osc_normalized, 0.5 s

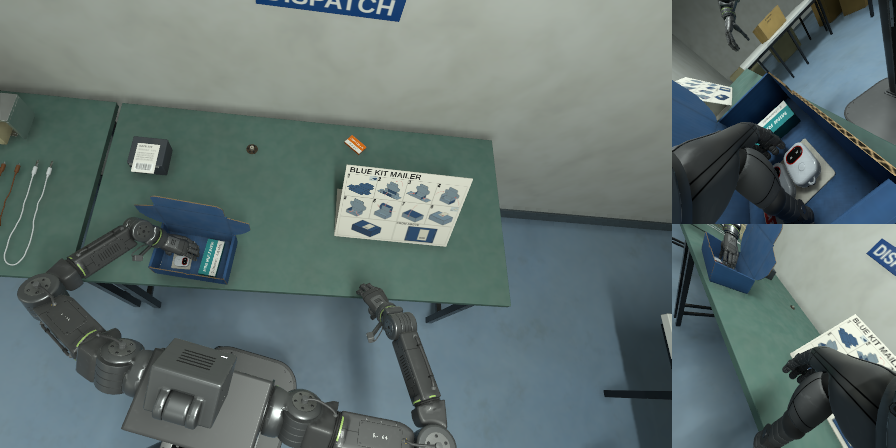R 417 -331 954, 3 2 -100, 74 67 4, 75, tips 13 -5 104, 18 83 105, 3 83 105, -10 84 102, -23 81 90. L 430 295 819, 0 0 -100, -13 99 0, 74, tips 13 4 104, 18 -83 105, 3 -83 105, -11 -83 102, -23 -83 88. Base. Camera 128 -152 2227, 38 -1 -93, 26 -96 12

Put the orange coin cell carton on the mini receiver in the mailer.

[0.000, 0.000, 0.000, 0.000, 0.000, 0.000, -0.87, 0.000, 0.000, 0.000, 0.000, 0.000, 0.000, 0.000, 0.000, 0.000, 0.000, 0.000, 0.000, 0.000, 0.000, 0.000, -0.033, -0.005, 0.463, 0.000, 0.000, 0.000, -0.86, 0.000, 0.000, 0.000, 0.000, 0.000, 0.000, 0.000, 0.000, 0.000, 0.000, 0.000, 0.000, 0.000, 0.000, 0.000, 0.000, 0.000, 0.000]
